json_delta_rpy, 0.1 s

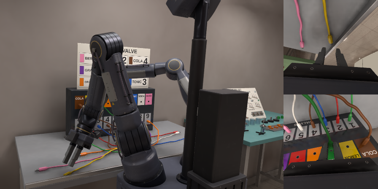R 604 115 213, 53 11 -84, 1 99 14, 14. L 235 392 61, -18 50 -85, -94 -34 0, 29. Base. Camera -673 622 475, 85 -51 -14, -51 -86 5

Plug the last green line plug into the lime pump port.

{"right": {"position": {"x": 2.2, "y": -0.2, "z": -0.3}, "grip": 0.00}}
